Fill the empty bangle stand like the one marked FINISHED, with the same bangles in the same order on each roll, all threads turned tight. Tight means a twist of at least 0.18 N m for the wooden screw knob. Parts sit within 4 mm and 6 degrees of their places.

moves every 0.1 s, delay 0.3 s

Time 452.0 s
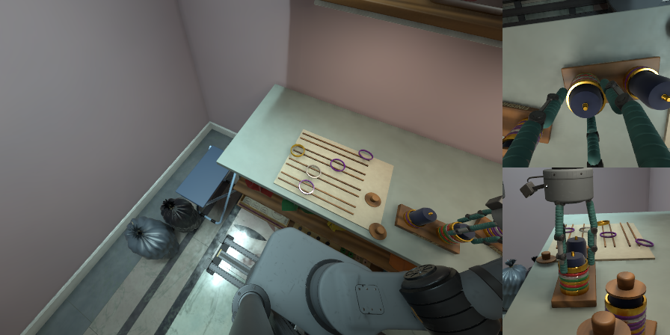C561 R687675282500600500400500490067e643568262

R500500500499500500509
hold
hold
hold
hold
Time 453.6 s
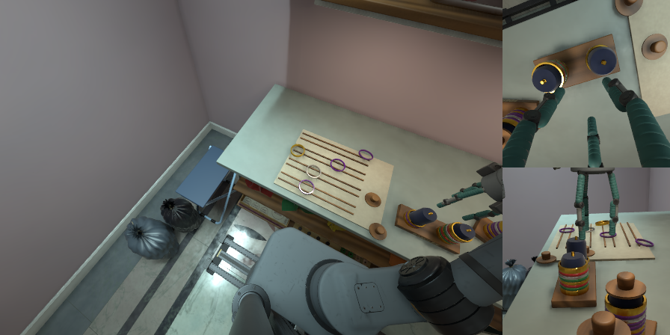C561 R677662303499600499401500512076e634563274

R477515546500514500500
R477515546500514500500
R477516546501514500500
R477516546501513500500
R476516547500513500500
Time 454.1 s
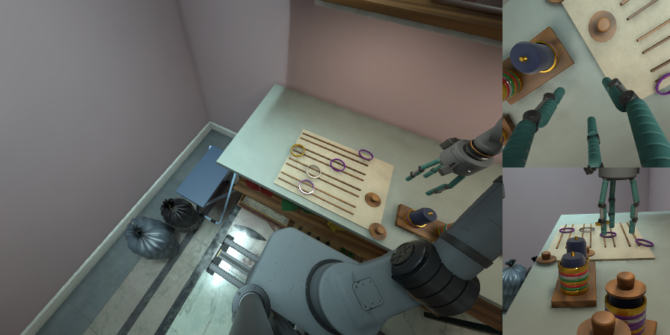C561 R662669332498600498408499540076e628571296

R476516547500513499500
R476517547500514499500
R478516545500513500500
R479515543501512500500
R483512534501509499500
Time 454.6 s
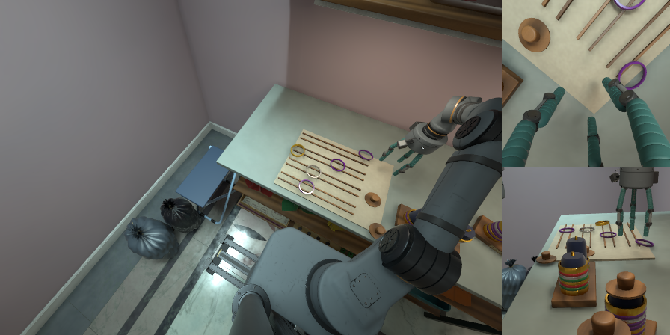C561 R649678358497600498422499562076e620583316

R489507523501506499500
R496503511501503500500
hold
R501500500500500500500
hold
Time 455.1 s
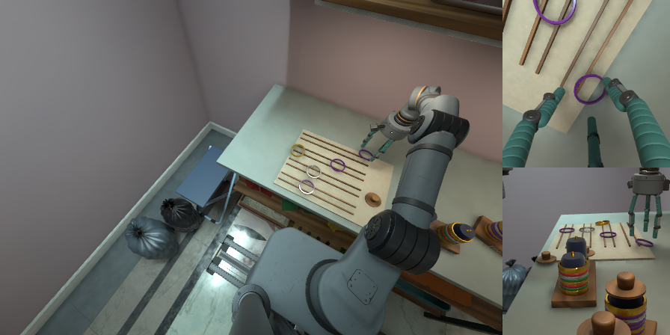C561 R641684375497600498434499575076e615595327

hold
R499503501500503499500
R498507502500506498500
R498514502500505498500
R498519501
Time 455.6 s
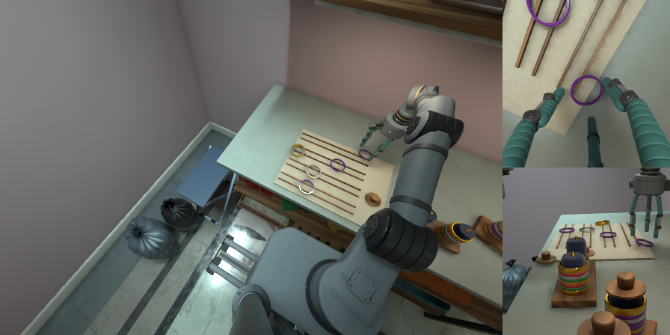C561 R640684376497600498434499575076e614596327

R499517500
R500510500
R501504500
hold
hold
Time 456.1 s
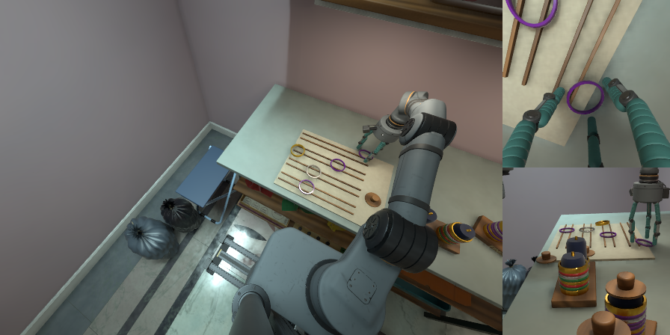C561 R639691376499600498439501579076e613599329

R501503500500500500486
hold
R501503501
hold
hold
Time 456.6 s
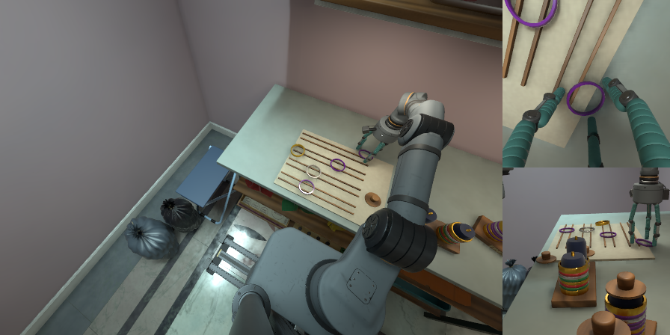C561 R639692376498600498439501580075e613600329

hold
hold
hold
R501491498
R503479493
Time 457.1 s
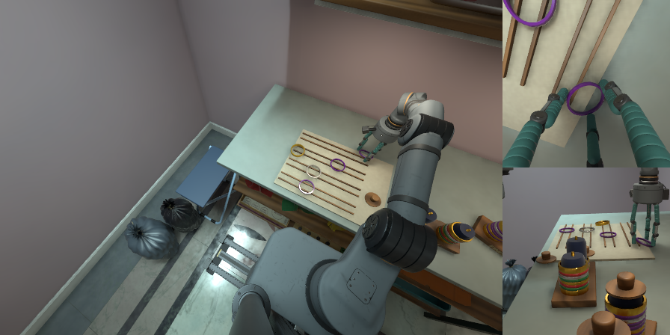C561 R640692377499600498439501580064e613600329

R507473480501494500500e508468480
R509476465501489500500
R510482465500489501500
R505492482
hold
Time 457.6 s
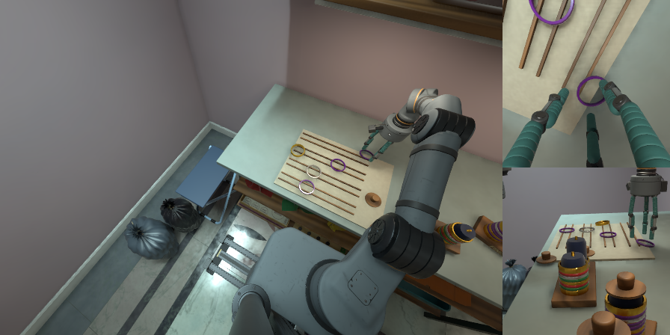C561 R642683370500600499435501576062e615591325

R499501501499500500500
hold
hold
R500501500
hold
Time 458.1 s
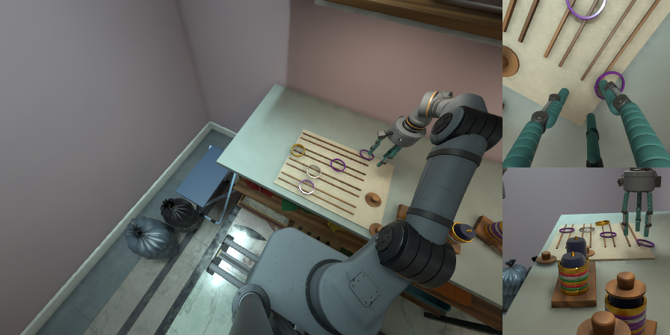C561 R643680363499600499429500571062e617583317

hold
hold
R499503507499504500514
R497507516498509500500
R495510524498513501500
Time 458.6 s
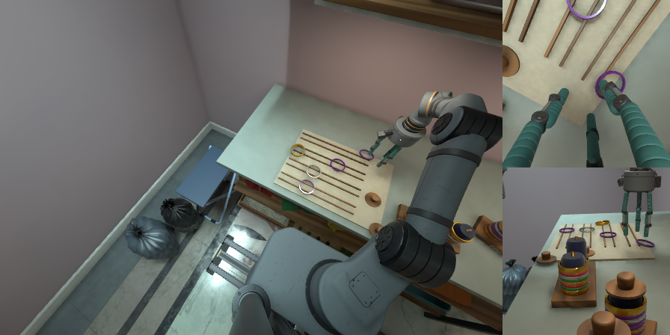C561 R643680363499600499429500571062e617583318

R496511528498515501500
R497510523498513500500
R497507516498509499500
R499503508
R500501503501501500500
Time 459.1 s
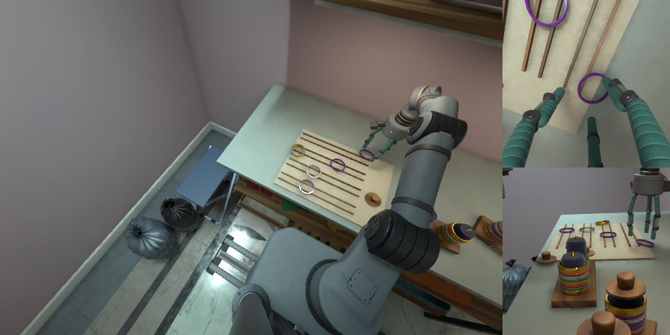C561 R641684374497600495445502584076e615595327

hold
hold
R500507501
R500513501
R501515500
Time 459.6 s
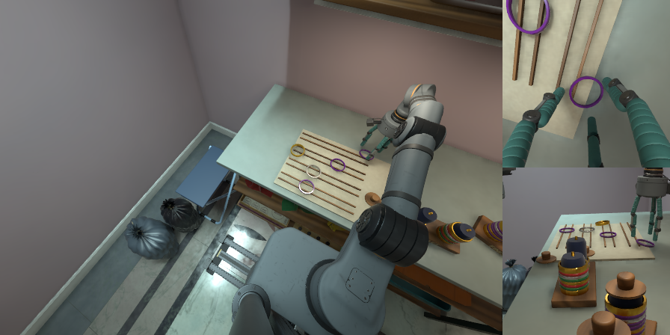C561 R641686377497600495450503587076e613604331

R501512500500500499500
R500509499
R500506500
hold
hold
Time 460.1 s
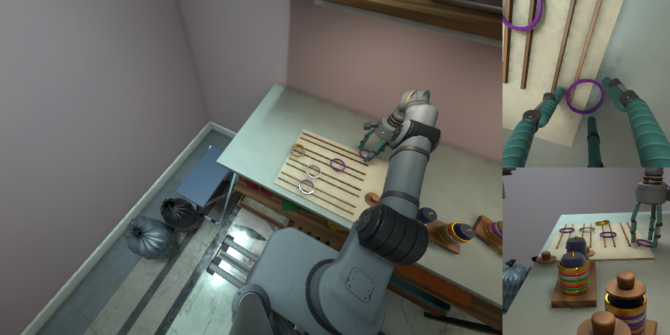C561 R641692377497600495450503587076e613608331

R500500500
R500500500500500500487
R500500500
hold
hold
hold
